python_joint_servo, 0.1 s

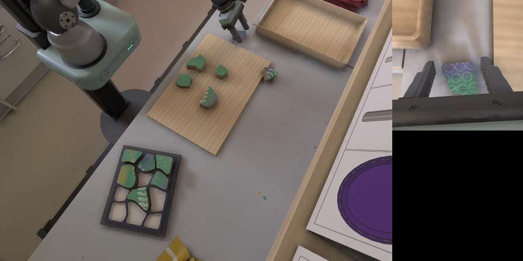R joints -83 54 -36 106 137 -5 101, 458 428 25, 61 7 -79, 12 -99 0, 63. Torso joints 527. Camera 673 -229 758, -20 26 -94, 85 53 -3
arm.servo_j([-1.449, 0.948, -0.624, 1.855, 2.387, -0.088, 1.770])
arm.gripper.move(0.063)
torso.move(0.527)

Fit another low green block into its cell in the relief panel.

arm.servo_j([-1.452, 0.949, -0.629, 1.858, 2.384, -0.078, 1.768])
arm.gripper.move(0.033)
